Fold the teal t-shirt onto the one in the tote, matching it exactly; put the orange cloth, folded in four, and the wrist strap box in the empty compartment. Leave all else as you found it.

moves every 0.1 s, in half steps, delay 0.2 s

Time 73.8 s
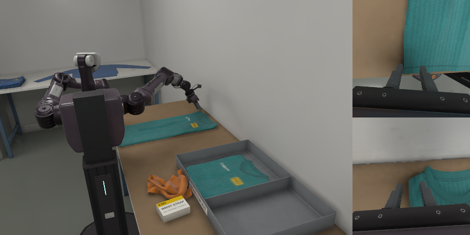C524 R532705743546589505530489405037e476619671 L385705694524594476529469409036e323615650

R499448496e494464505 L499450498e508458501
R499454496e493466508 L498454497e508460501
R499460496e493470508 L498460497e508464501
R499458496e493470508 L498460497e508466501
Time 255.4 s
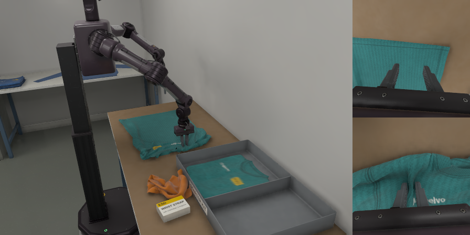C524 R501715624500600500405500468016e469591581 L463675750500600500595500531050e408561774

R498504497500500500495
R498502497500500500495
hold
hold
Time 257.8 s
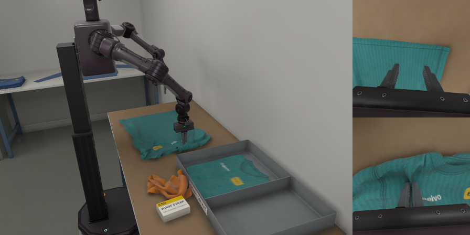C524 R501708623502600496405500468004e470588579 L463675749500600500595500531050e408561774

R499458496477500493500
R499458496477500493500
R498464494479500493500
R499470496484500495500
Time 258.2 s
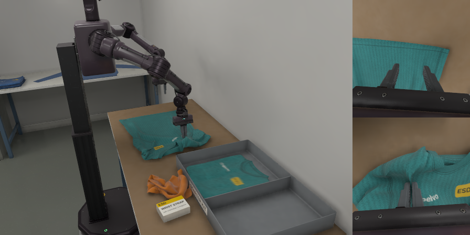C524 R501699622507598480405500468004e472585582 L463675750500600500595500531050e408561774

R498476497486500495500
R499482498490500497500
R499490498
R500496497499500498500
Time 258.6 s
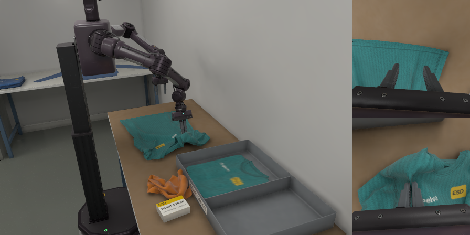C524 R501693622510594469405500468004e474583587 L463675750500600500595500531050e408561774

hold
hold
hold
hold
R497500500
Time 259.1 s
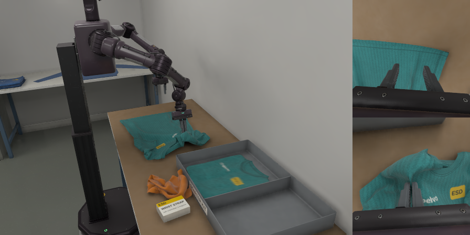C524 R501692622511594467405500468004e474583588 L463675750500600500595500531050e408561774

R496504501
R497510502501500502500
R495516504504500502500
R495520506
R493528508506500501500
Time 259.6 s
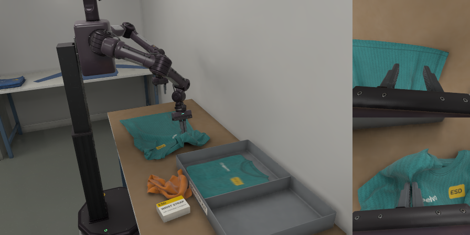C524 R501694622510594468405499468004e474584588 L463675750500600500595500531050e408561774

R495532509507500502500
R495534509508500501500
R495534509508500501500e496510511
R495534506510498503500
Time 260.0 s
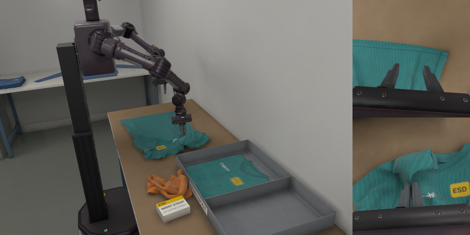C524 R500700624509596472405500469004e473587590 L463675750500600500595500531050e408561774

R498532507511500504500
R495530504510500503500
R495526504508500501500
R497518502507500502500
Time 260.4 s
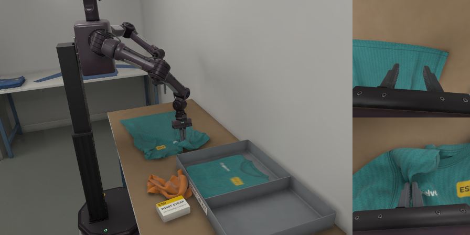C524 R500708626506598479405499468004e472590591 L463675750500600500595500531050e408561774

R496512501
R497506500503500500500
hold
hold
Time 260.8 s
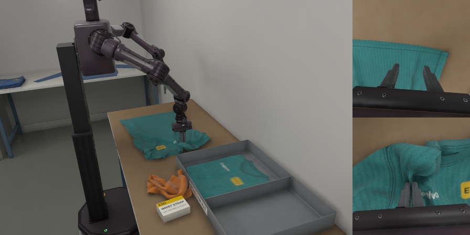C524 R499712627505598483405499468004e470592591 L463675750500600500595500531050e408561774

R499498498500500500521
hold
hold
hold
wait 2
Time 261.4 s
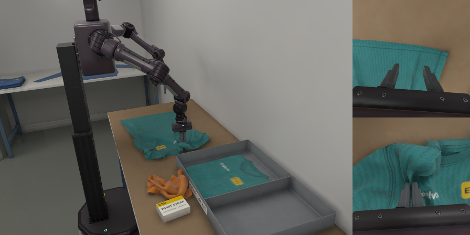C524 R499712627505598483405500468011e470592591 L463675750500600500595500531050e408561774

R499500498500500500515
R499498498
R496496498500500500509
hold
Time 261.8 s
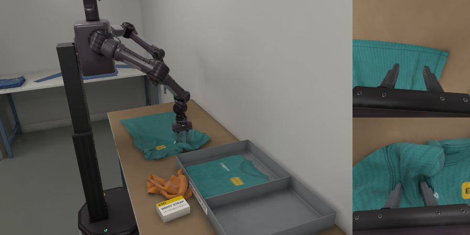C524 R499713627505598483405499468040e470592591 L463675750500600500595500531050e408561774

R499494498
R499490498
R499488498
hold
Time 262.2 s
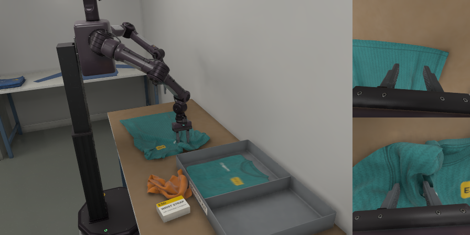C524 R499712627505598483405499468048e470592590 L463675750500600500595500531050e408561774

R499498498502500499503
hold
R498498497500500500500
hold
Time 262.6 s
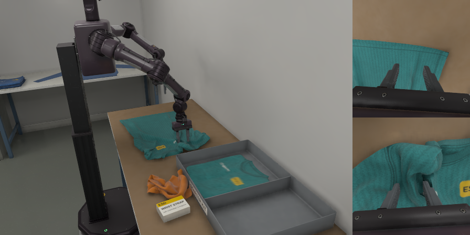C524 R499711627506598484405500468048e471591589 L463675750500600500595500531050e408561774

hold
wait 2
R499486498 L502504499
R498474497 L506512501
R498460494 L510520503
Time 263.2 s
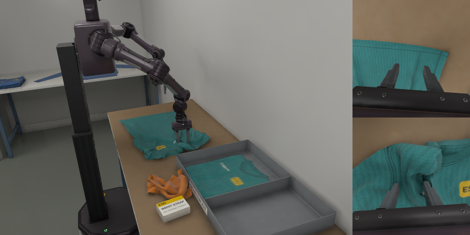C524 R499710627505598483405500468051e471591589 L463675750500600500595500531050e408561774

R500452490 L512526503
R505448486503500500500 L511530501502500499500
R507446479505500504500 L510530503
R511450469511500504500 L507530502
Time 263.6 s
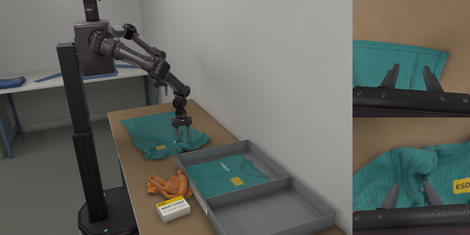C524 R499702626506598483405500468051e472586584 L465680750500600500595500531050e411563772

R519456462516500505500 L503528500
R521466456516500505500 L502522499
R522476457514500505500 L500516500
R519484465511502504500 L500512500
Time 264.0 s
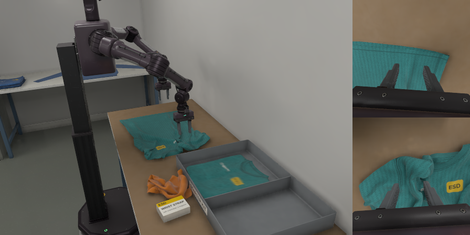C524 R503692620503600491405500468051e471579572 L467687751500600500595500531050e414568769

R513490475507502502500e499486488 L500508500
R506494485503500500500e502492499 L498504501
hold
hold
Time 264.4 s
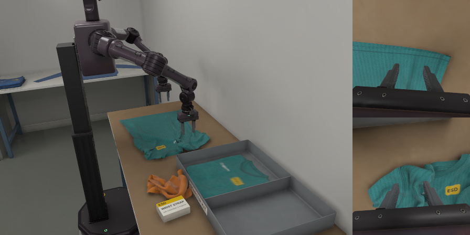C524 R507688612500600500405500469051e468575565 L468690751500600500595500531050e415570768

hold
hold
hold
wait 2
L497498502
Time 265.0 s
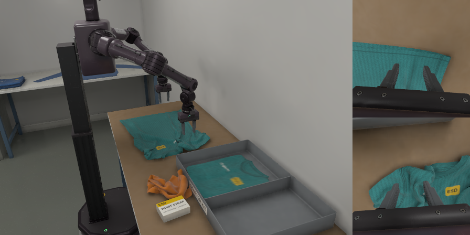C524 R507688612500600500405500468051e468575564 L468690751500600500595500531050e415570768

hold
L497498500
hold
R498504501
R501512502
R504522505
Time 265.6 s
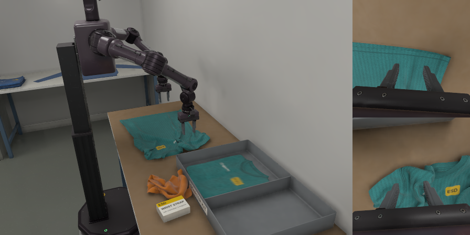C524 R507688612500600500405500468051e468575564 L467690751500600500595500531050e414570768

R506530508
R509540511500500500497
R511548511
R513552513
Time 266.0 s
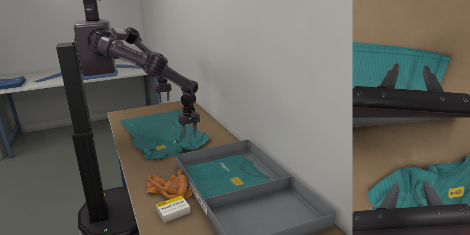C524 R509693613500600500405500469051e469578568 L467690751500600500595500531050e415570768

R514554515
R513550513
R509542511
R507532509
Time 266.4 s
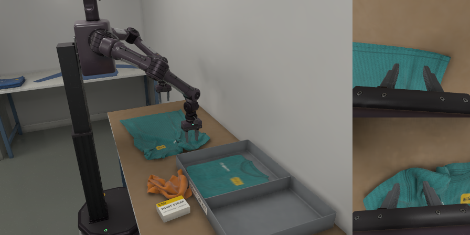C524 R512705616500600500405499469048e470586578 L467690751500600500595500531050e415570768

R505524506
R502514503
R500504500500500500497
R499498498500500500496
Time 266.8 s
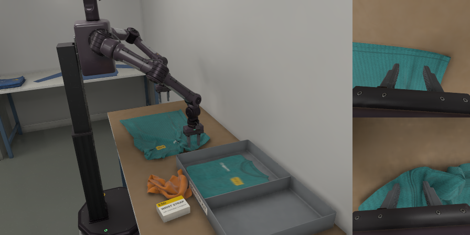C524 R514713618500600500405500469048e470591586 L467690751500600500595500531050e414570768

R496498498500500500508
hold
R497498500
hold
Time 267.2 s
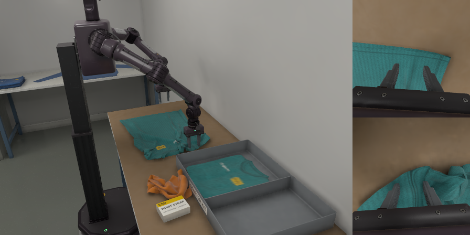C524 R514714618499600500405499469045e470592587 L467690751500600500595500531050e414570768

hold
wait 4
R498500497
hold
R497500500
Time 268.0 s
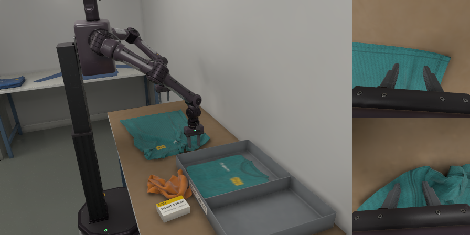C524 R514714618499600500405499469046e470592587 L467690751500600500595500531050e414570768

hold
R500500500
R510500503
R519500505
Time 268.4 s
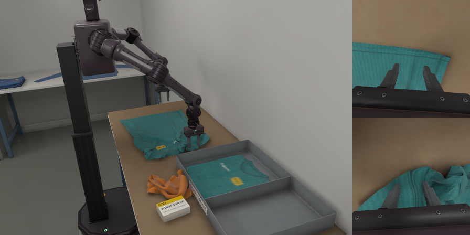C524 R514714618499600500405499469046e469592588 L467690751500600500595500531050e414570768

R529498508
R532500508
R533500507
R531500504
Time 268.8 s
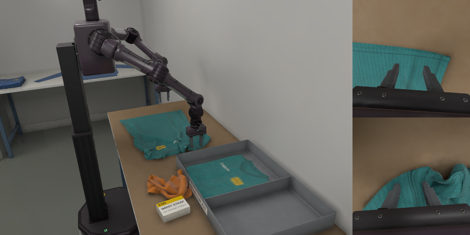C524 R519714619499600500405499469046e470594594 L467690751500600500595500531050e415570768

R533500513503502498500
R534498511502500496500
R518496501499498498500
hold
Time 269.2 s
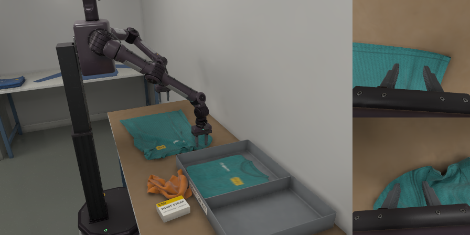C524 R527714621500600501405500469046e465600613 L467690752500600500595500531050e415570768

R496496495
hold
hold
hold
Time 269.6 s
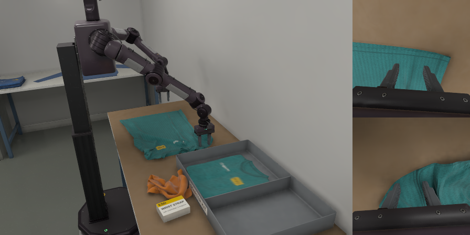C524 R530715622500600500405500469046e464601614 L468690751500600500595500531050e414570768

R494486495e511486494
R494476495e523470487
R496464495e535456473
R492454496498500501500e540446456
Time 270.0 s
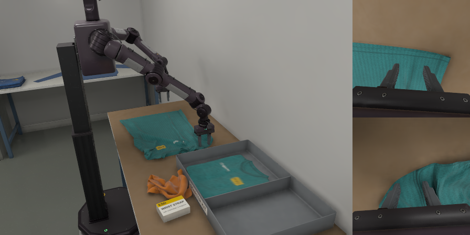C524 R530714622500600500405500468046e465599613 L467690751500600500595500531050e414570768

R489444496
R485442494501500502503
R476444486501500502500
R467450480500500500504
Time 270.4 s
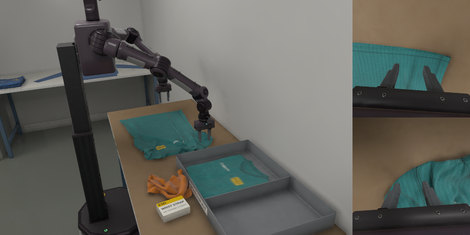C524 R530705621500600499405500469046e473587602 L467690751500600500595500531050e414570768

R464458477
R464466477
R471474482
R479484486
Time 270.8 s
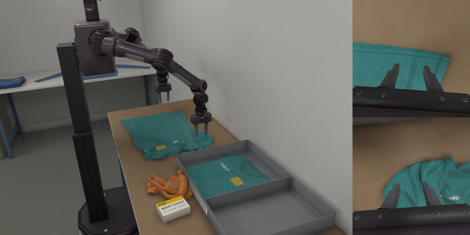C524 R525694618501600500405501469050e476575585 L467690751500600500595500531050e414570768

R487492493
hold
R497498500
hold
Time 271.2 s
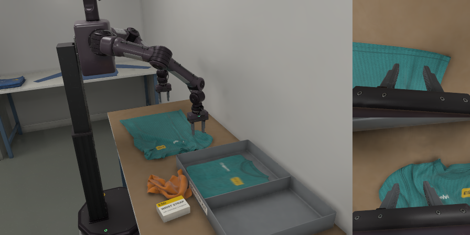C524 R520690615500600500405500469050e475572578 L467690751500600500595500531050e414570768

L497500500
R494506499 L499506498
R490514497 L502514499
R489524496 L506524498
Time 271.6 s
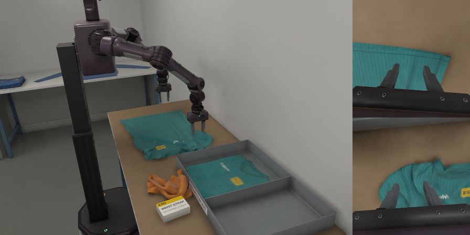C524 R520690615500600500405500469050e475572578 L467690751500600500595500531050e414570768

R489532496 L509532498499500498497
R486540495 L508540497
R485546494500498500497 L510544497
R484548492 L510548497
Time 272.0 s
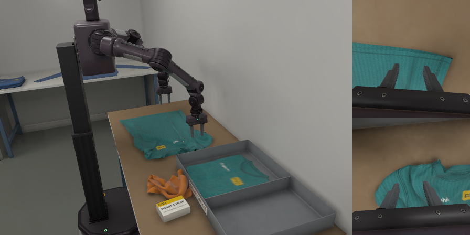C524 R519696614500600500405500469050e475575579 L469696751500600500595500531050e417573766

R482548494500500500500 L510548497
R485542494 L509542498500500500500
R488534497 L507532499
R489524496 L504524499
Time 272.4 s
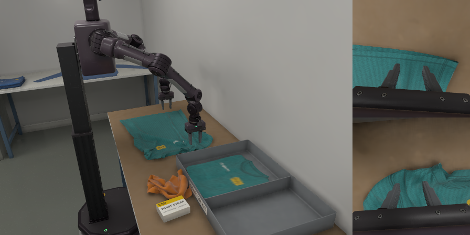C524 R516707613499600500405499468047e473582582 L472707751500600500595500531047e420582759

R492516496 L502518499
R496508498 L499508498
hold
hold
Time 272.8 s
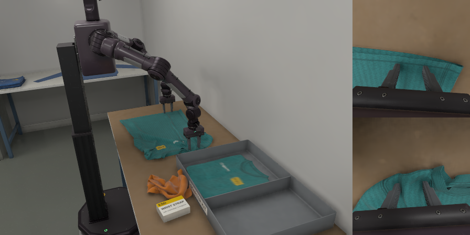C524 R514713612500600500405500468047e472586584 L473713751500600500595500531047e422587754

hold
R497498500 L497500500
R497500500
L497500500
R497500500 L497500500
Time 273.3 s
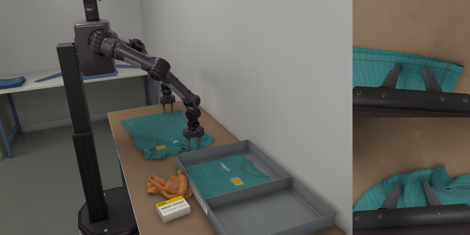C524 R514713612500600500405500468047e472587585 L473714750500600500595500531047e423587754

R497500500 L497502500
R497500500
L497500500500498500497
R497500500 L497500500500500500496
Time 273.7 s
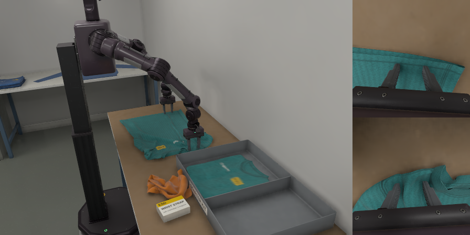C524 R514714612500600500405500468047e472587585 L473714751500600500595500531047e423588753

L496500498500500500509
hold
R497500500500500500490 L497500500500500500490
R497500500500500500490
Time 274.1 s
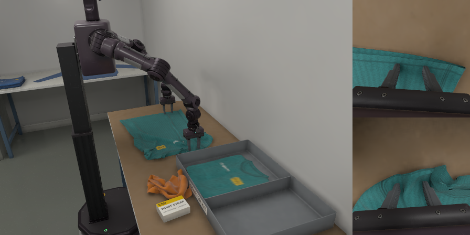C524 R514714612500600500405500468047e472588585 L473714750500600500595500532044e423588753

R497500500500500500490 L497500500
L497502500
hold
hold
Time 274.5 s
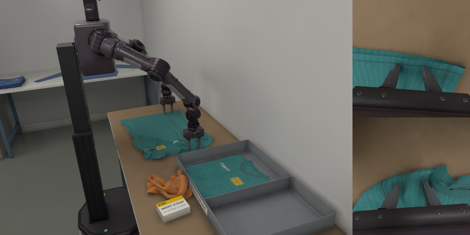C524 R514715612500600500405500468043e471588586 L473715750500600500595500532046e423588753

hold
R497500500
hold
hold
